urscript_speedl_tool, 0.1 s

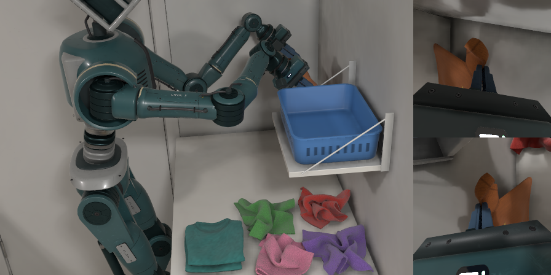R 273 744 1611, 74 67 2, -67 74 -1, 3. L 261 750 1936, 73 68 2, 68 -73 1, 4. Base. Camera 1845, -4 48 88, 100 8 0

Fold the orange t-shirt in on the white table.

speedl(in_tool([0.018, 0.097, -0.031, -0.09, 0.00, -0.06]), a=5) # right
rq_move(255) # right
speedl(in_tool([-0.016, -0.090, -0.029, 0.09, 0.00, -0.06]), a=5) # left
rq_move(241) # left
set_base([0.000, 0.000, 0.00])
